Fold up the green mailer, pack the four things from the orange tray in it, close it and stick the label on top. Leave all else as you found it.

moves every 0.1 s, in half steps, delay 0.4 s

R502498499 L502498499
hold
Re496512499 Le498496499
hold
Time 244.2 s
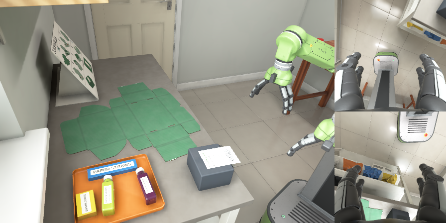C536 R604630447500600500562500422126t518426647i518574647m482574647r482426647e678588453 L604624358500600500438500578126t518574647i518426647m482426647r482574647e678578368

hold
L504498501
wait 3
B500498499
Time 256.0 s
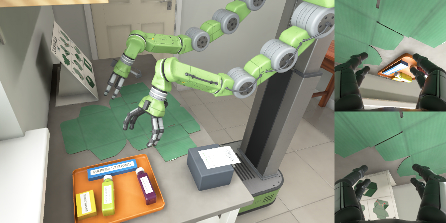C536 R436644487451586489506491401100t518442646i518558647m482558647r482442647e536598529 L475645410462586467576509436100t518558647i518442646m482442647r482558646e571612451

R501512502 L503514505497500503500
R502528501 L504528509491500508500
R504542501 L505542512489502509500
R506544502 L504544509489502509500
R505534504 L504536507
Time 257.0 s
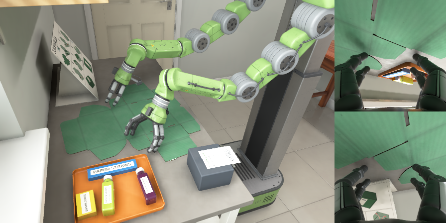C536 R437653487451586489506491401100t518442646i518558647m482558647r482442647e537599529 L475653411456581461575509434101t518558646i518442646m482442647r482558646e576619454

Rt501500501 L502510501
R503508503 Lt502499501
R509506505 L506506502
R516504509 L512504503
R525504514 L522504509
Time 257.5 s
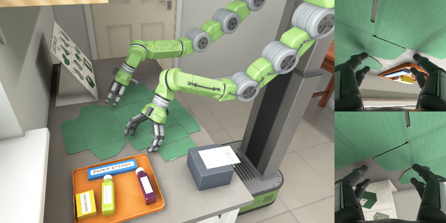C536 R437654487450586490506492401100t518442646i518558647m482558647r482442647e537598529 L475653411456580460575508434101t518559646i518442646m482442647r482558646e576619455

R535504516 L533504516
R542504520 L541504522
R545504525t501499500 L545506524
R549504531 L550506527t502501499
R553504534 L553506532
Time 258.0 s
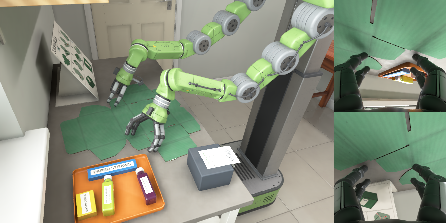C536 R439653488450586490506492401099t518443647i518558647m482558647r482442647e539603530 L477653412456580460575508434100t518557647i518442646m482442647r482558646e578620455

R554506536 L552506536502500501500
R555506539498504499500 L546506536502502501500
R556506545499508498500t501498499 L537506536502506499500t501501500
R557506548499510498500 L531506536502508499500t501501500
R555506547501512498500 L527506535502510499500
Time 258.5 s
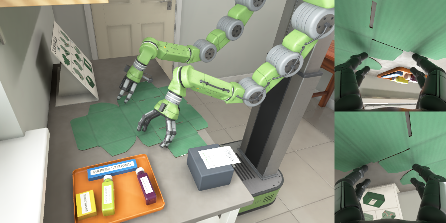C536 R450653495450586489506491401099t518443647i518558647m482558647r482442647e549615536 L488653418455580460574508434099t519557647i518442646m482442647r482558646e588627459

R553504547501512498500 L525506534502510501500
R548504541499510498500 L522504533502508501500
R543504538498510499500 L520504531504508501500t501500501
R535504531 L516504523t501499501
R523504521499506498500 L510504515502504499500
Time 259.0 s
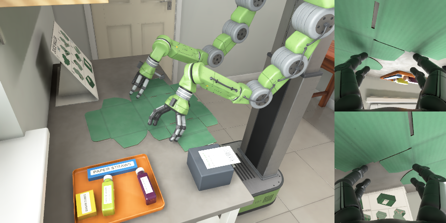C536 R464653506449586492500491400100t518442646i518558647m482558647r482442647e561625543 L497653427453580463570508429101t519559646i518442646m482442647r482558646e597632462

R508504509t501498500 L502504507
R498502501 L494502500502500501500t501498500
R490498497 L490500499t500497500
R488496499 L490498497
R492496500499500502500t500500501 L494496498t500497501
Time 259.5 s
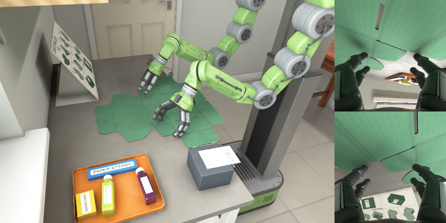C536 R473653514449586496493491401100t518442646i518558647m482558647r482442647e569629547 L501653434451580466565508424102t519560647i518442646m482442647r482558646e601634464

Rt500501501
Rt499502500
Rt499502500 Lt499500500
Lt499501499
L500500500
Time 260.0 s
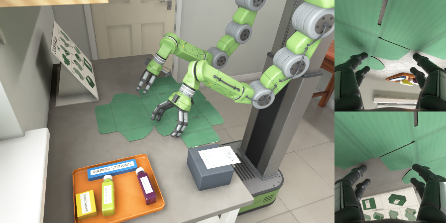C536 R471653514449586496492491401102t519440646i518558647m482558647r482442647e568628547 L499653433451581466565508425100t519558647i518442646m482442647r482558646e600633464

R501498498
hold
R502498499
hold
hold
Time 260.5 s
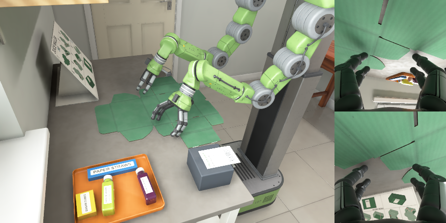C536 R471653514449586496492491401100t518442647i518558647m482558647r482442647e568628547 L499653433451580467565509425100t518557647i518442646m482442647r482558646e600633464

hold
R502496501 L502494501
R502484501e496484499 L502484501e496486499
R502466501e496468499 L502468501e496470499
R502452501e494456498 L502452501e494460498
R502452501e494458498 L504450501e494460498
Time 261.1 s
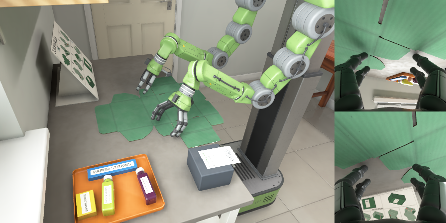C536 R471653514449586496492491401100t518442647i518558647m482558647r482442647e568628547 L499653433451581467565509425100t518558646i518442646m482442647r482558646e600633464

R502458501e494460498 L502456501e496460499
R502462501e496460499 L502462501e498460499
R502458501e496458499 L502460501e498460499
R502460501e498460499 L502460501e498460499
R502460501e496460499 L502458501e496460499
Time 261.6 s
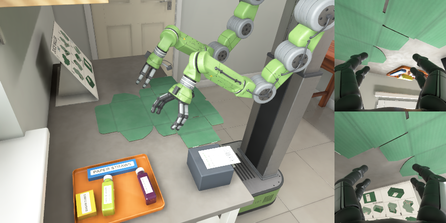C536 R471643514449586496492491401100t518442647i518558647m482558647r482442647e567621546 L499643434451580467565509425100t518558646i518442646m482442647r482558646e599626464

R502462501e498462499 L502462501e498462499
R502466501e498462499 L502466501e500462500
R502476501e502468501 L502478501e502466501
hold
hold
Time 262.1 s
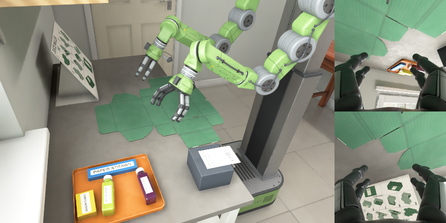C536 R471633514449586496492491401100t518442647i518558647m482558647r482442647e567611546 L499633433451580467565509425100t518558646i518442646m482442647r482558646e599616464

hold
R502498501
hold
R509502496501498496500t500505500i500495500m500495500r500505500 L502500499502502499500t500495500i500506500m500504500r500494500
R519512491503492490500t500510500i500489500m500489500r500511500 L504508499506506495500t500489500i500511500m500510500r500489500
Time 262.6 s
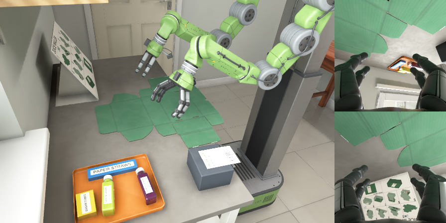C536 R471629514449586496492491401100t518442647i518558647m482558647r482442647e568605547 L499629434451581467565508425100t518558646i518442646m482442647r482558646e600610464

R533526480505486483500t500511500i500488500m500488500r500512500 L505514497507508492500t500488500i500513500m500511500r500487500
R548542470507480475500t500508500i500488497m500488497r500512497 L503518497507508490500i500513496m500511499r500487496
R559550463509474469500t500505500i500488491m500488491r500512491 L503522497510512486500t500496500i500513490m500512493r500487490
R563556462510472465500t500504499i500487486m500487486r500513486 L504532495514516481500t500497499i500513485m500512489r500487485
R563556462510472465500t500505496i500492489m500492489r500508489 L504536493517520478500t500495495i500504493m500512485r500496493
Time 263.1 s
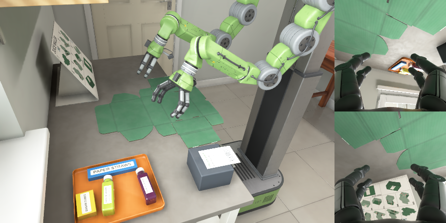C536 R473631512453588495496493400087t518449647i518551647m482551647r482449647e568604546 L499631433452582470563509423086t518551646i518449646m482448647r482551646e599609463

R564558460510472465500t500507491r500504493 L504540493519522476500t500493491i500503493m500504493r500497493
R559554463509474467500t500509488i500498496m500498496r500502496 L504540495519522476500t500491488i500501497m500503494r500499497
R553550468508478471500 L504540495519520476500t500495494
R540544476504482478500t500503495i500499498m500499498 L506540495517520476500t500497496
R520536489t500502497 L506540495517520476500t500498496
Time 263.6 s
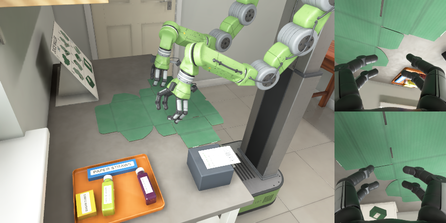C536 R489646503481598496518500402059t518458644i518533634m482533634r482467633e567603543 L499639432463592486553509416060t518542644i518466634m482467634r482534634e595607460

R509532498499498496500t500502499i500499500m500499500r500501500 L505534497516518480500t500497498i500502499m500502499r500498499
R504528501t500503501i500494498m500494498r500506498 L503526497513514485500t500496501i500508498m500507498r500492498
R501524502500500500500t500501499i500501500m500501500r500499500 L503518497510512488500t500499500i500500499m500499500r500500499
R503524503t500500499i500501500m500501500 L502516499507510490500t500500498i500498501m500498501r500502501
R504524501i500503501m500503501r500497501 L502514499507508492500t500501497i500496501m500496501r500504501
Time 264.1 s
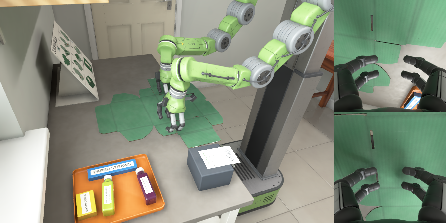C536 R500658496500600500533500406050t518466633i518532631m482532631r482468631e565602539 L501651431483598507539513409050t518534633i518468631m482468631r482532631e585601453

Ri500504502m500504502r500497502
Rr500497503
Rt500500502i500505503m500505503r500496503
Ri500506503m500506503
Rt500500503i500507504m500507504r500495504
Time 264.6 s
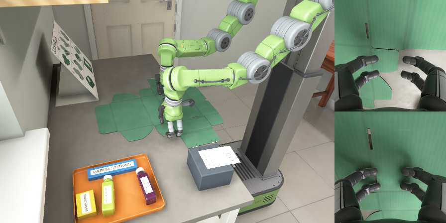C536 R499661496500600500533500405045t518468629i518529629m482529629r482470629e564601538 L502655431494598516532517407048t518532631i518468631m482468631r482532631e578595448

Rm500508504 L498500499
Ri500508504r500494504 L496500499
Ri500508504m500508504r500493504
Rt500499503i500509504m500509504
Ri500509504m500509504r500492504
Ri500509504m500509504
Ri500509504m500509504r500492504 L498502499
Ri500509504r500492504 L498514501
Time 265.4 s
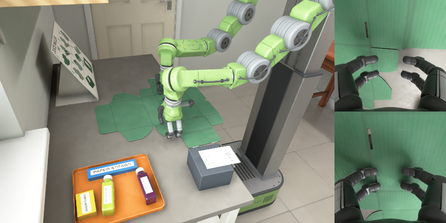C536 R499661496499600500532500405046t519468630i518530630m482530630r482470630e564602538 L501655431494598516532517407048t518532631i518468631m482468631r482532631e577594448

Ri500509504m500509504r500491504 L497524503
Rm500509503 L498524506
Ri500510503m500509503 L497514503
Rm500509503r500491503 L496506507
Ri500509504 L495502511
R505526504r500491503 L496502513
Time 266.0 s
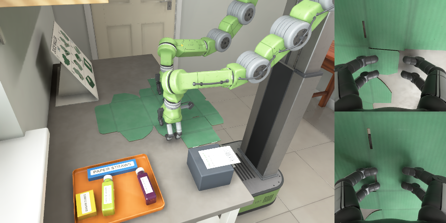C536 R499660496499600499533500405048t519468631i518531630m482531631r482469630e564602538 L501659431494598516532517407048t518532631i518468631m482468631r482532631e577594448

L496502513
Rt499500502m500507503 L495500511
L498500508
L498494506t500497499
Rm500506503 L498488506t500496499r500498500
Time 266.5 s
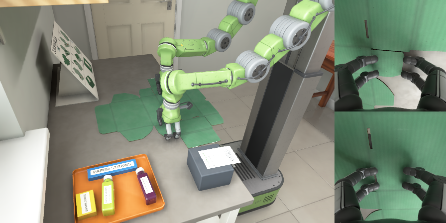C536 R499660496499600499533499405049t519468631i518533631m482533631r482468630e564602538 L500660434494599516532517407049t518533631i518468631m482468631r482532631e576594449

L496478507t500495499r500497500
L495472511t500495498r500497499
Rt500499502m500505503 L493464517t501494498r500496499
Ri500507504r500494504 L491460522
Rt501500502 L489462530t500493498r500496499
